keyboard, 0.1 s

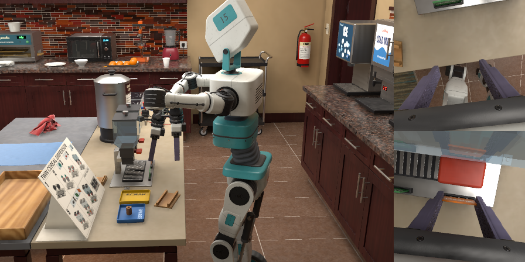R -239 852 2099, -20 98 -7, -4 6 100, 63. L -98 785 1959, 0 100 1, -4 -1 100, 80. Base. Camera 1713, 0 32 95, 100 0 0

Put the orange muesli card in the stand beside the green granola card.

R> f3 x6
